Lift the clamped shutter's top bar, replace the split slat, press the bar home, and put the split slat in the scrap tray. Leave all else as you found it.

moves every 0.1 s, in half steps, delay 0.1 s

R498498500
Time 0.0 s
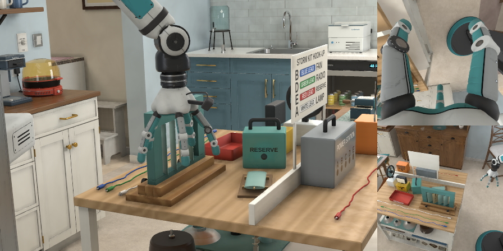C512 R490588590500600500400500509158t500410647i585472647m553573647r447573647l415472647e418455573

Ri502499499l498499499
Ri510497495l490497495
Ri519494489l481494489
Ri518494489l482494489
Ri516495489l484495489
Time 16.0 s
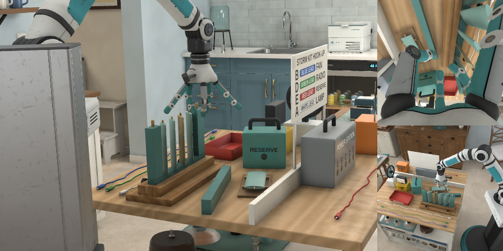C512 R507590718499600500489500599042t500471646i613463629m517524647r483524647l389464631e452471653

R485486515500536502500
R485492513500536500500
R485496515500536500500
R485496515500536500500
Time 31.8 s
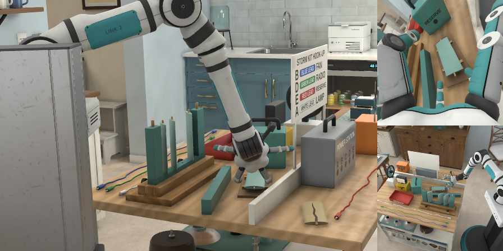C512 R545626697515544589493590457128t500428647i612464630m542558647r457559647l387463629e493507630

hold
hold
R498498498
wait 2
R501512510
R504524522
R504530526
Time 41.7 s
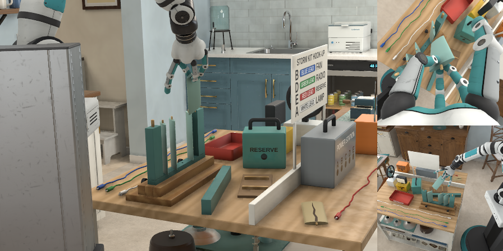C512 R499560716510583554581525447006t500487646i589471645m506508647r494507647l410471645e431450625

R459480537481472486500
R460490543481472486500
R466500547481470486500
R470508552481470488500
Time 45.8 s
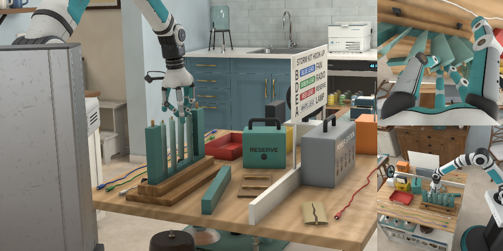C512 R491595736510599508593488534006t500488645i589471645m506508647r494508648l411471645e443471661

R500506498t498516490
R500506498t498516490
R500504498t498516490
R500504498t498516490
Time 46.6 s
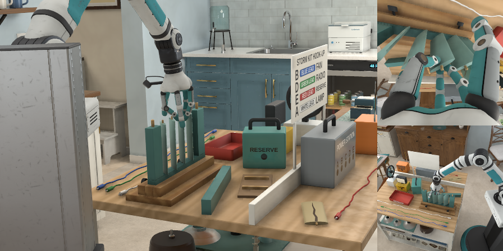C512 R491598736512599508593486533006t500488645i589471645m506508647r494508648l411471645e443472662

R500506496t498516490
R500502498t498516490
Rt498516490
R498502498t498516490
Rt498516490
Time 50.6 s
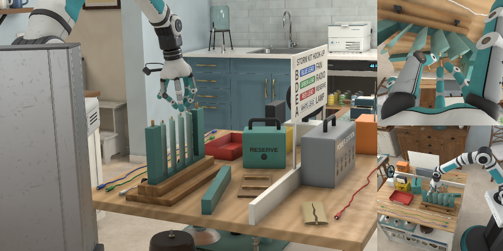C512 R491587736512599508593486533020t500482647i611464631m510514647r490514646l388463630e441468657

R507498493498482500500t500494500m504505500r496505500
R509500489496472500500t500491500m505508500r495507500
R511498485494466500500t500490500m506509500r493509501
R513498485494464500500
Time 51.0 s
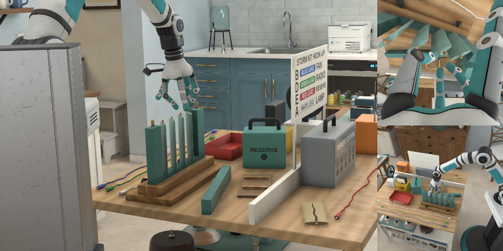C512 R492587735511599507588486545030t500477647i611464631m513518646r487518646l388463630e442468657

R513498485494464500500m503504500r497504500
R513498485494464502500
R513498485494462502500
R513500485494462500500
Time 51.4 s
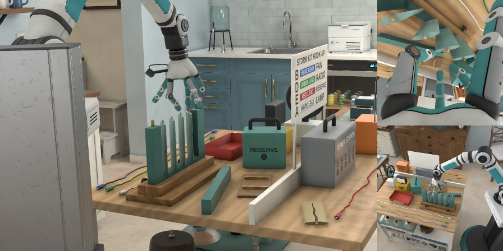C512 R495587732509599506573489568045t500470647i611464631m518525646r482524647l388463630e443468657

R511500485494464500500
R511498485494464502500
R511498485496464502500
R513498485496464502500
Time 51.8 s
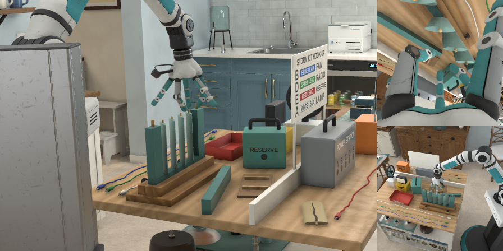C512 R498587729508600503550493586045t500470647i611464631m518525647r482525646l388463630e445469656

R513498485496464502500
R513498487496464502500
R511498487496462500500
R511498485496462500500
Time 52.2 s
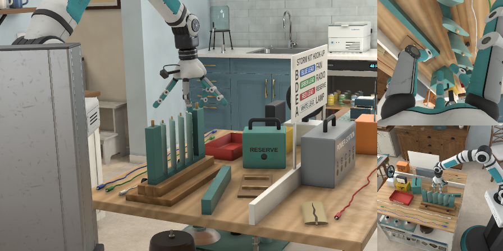C512 R501587726505600502525497597045t500470647i611464631m518525647r482525646l388463630e447469655

R511498483496464502500
R513500485496464502500
R513504485496464502500
R511510483496464502500
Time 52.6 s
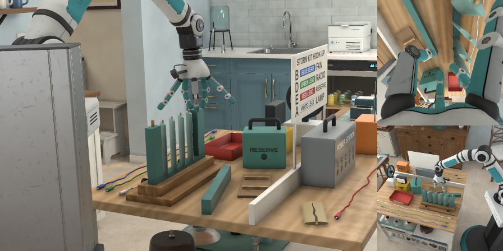C512 R504587723504600501496500600045t500470647i611464631m518525647r482525646l388463630e448470655

R512516481498464502500
R512524479498462502500
R512532477498462502500
R512540477498464502500
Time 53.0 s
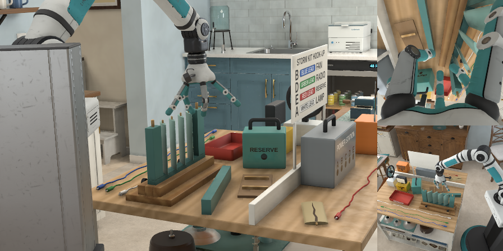C512 R507591720503600499468502595045t500470647i611464631m518525647r482525646l388463630e451471655

R512544477500464502500
R510550475500464500500
R510552473500462500500
R510554473500462500500
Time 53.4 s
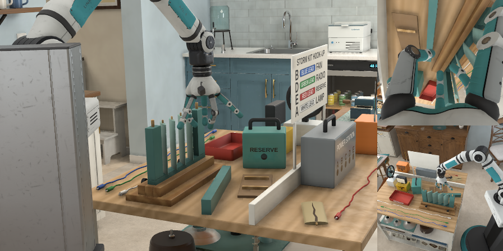C512 R509601715502600499443502582045t500470647i611464631m518525647r482525646l388463630e455475656

R512556473500464500500
R510556473500464502500
R510554473500464502500
R512554473502462500500
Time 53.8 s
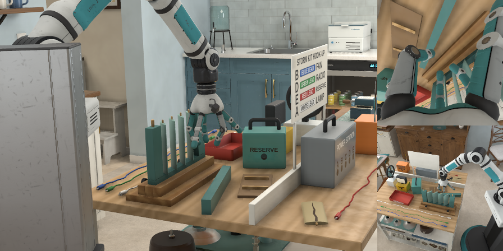C512 R512614709501600499422501563045t500470647i611464631m518525647r482525646l388463630e460480657

R510556473502462500500
R510554473500464500500
R510550477500466500500
R508540481500472500500
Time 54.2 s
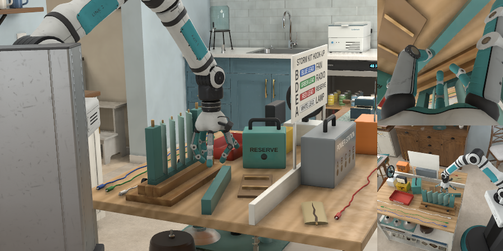C512 R515626704500600499408500539045t500470647i611464631m518525647r482525646l388463630e466487658

R505528484502480500500
R503514490
R498504496500498498500
hold
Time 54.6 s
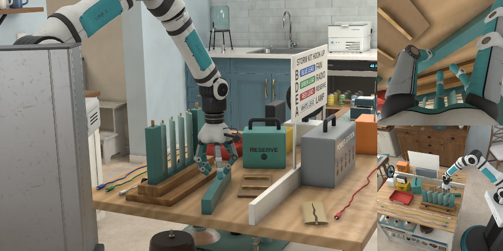C512 R516633701499600500403499524045t500470647i611464631m518525647r482525646l388463630e469491658

R498496500500500500500
hold
hold
R498514496
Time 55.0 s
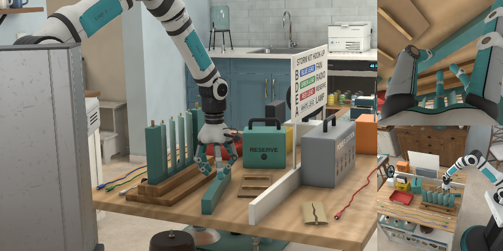C512 R516633701500600500403500524045t500470647i611464631m518525647r482525646l388463630e469491659

R498530494
R498532496
R498528498
R498526498
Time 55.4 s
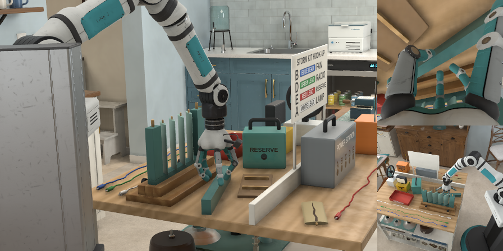C512 R516639700500600500403500524045t500470647i611464631m518525647r482525646l388463630e471495660

R498528498
R498526498
R498524498
R498512498
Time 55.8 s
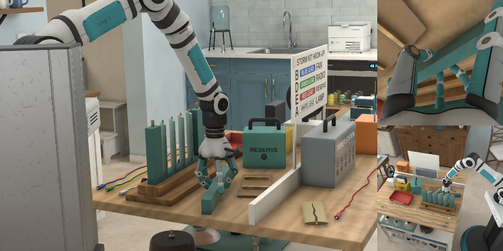C512 R516645700500600500403500524045t500470647i611464631m518525647r482525646l388463630e472499661

hold
R498498498
hold
Rt500503500m499499500r501499500
Rt500506500m497496500r503497500
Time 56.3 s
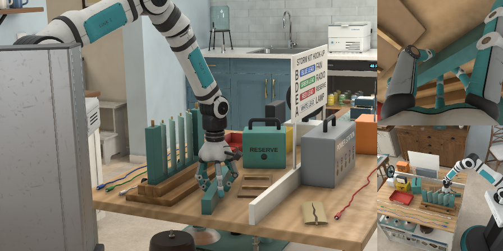C512 R516647700500600500403500524045t500470647i611464631m518525647r482525646l388463630e473501662

hold
Rt500506500m497496500r503496500
Rt500506500m497496500r502496500
Rt500506500m497496500r502496500
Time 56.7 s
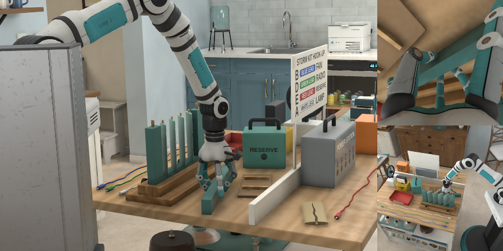C512 R516647700500600500403500524036t500476647i611464631m515521647r485522646l388463630e473501662

Rt500500499m497496500r503496500
Rt500503498m499499499r501499499
Rt500515492i499500500m493490494r507491494l502501502
Rt500527484i497501503m488482487r512483488l506502505
R498494500t500533477i495502505m484476482r516477483
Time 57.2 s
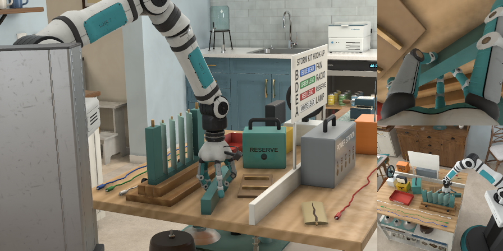C512 R516647700500600500403500524028t500479647i611464631m513519646r487519646l388464630e473501662

R498478500i495502504r514476483l506502505
R498458498i494502504l506502505
R498436498i494502504m487476483l506502505
R494418503i494502504m487475483l506502504
